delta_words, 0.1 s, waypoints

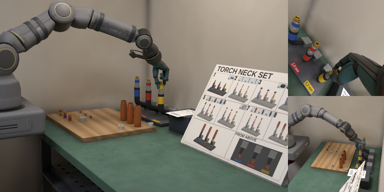R 70 238 1527, -1 100 0, 76 0 65, 4, tips 12 27 104, 14 51 105, 5 38 53. Base. Camera 396, 0 18 98, 100 -1 0

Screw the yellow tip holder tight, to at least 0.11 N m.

R right 1 ccw 2 close 4t509536479i506467480m500500500 B500500500
